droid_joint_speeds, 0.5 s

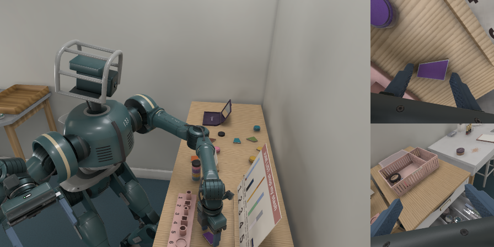R joints 3 65 49 141 -111 94 32, 376 -398 273, 88 -7 -46, -8 -100 0, 110. L joints 87 3 -87 51 -94 91 114, 574 12 25, 0 -1 -100, 91 -41 0, 64. Torso joints 249. Base. Camera 908 -534 831, -55 67 -50, 78 63 -1

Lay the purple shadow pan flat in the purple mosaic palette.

[0.00, 0.00, 0.00, 0.00, 0.00, 0.00, 0.00, 0.00, -0.02, 0.00, -0.01, -0.01, 0.00, -0.02, -0.02, 0.41, 0.000, 0.000, 0.000, 0.000]
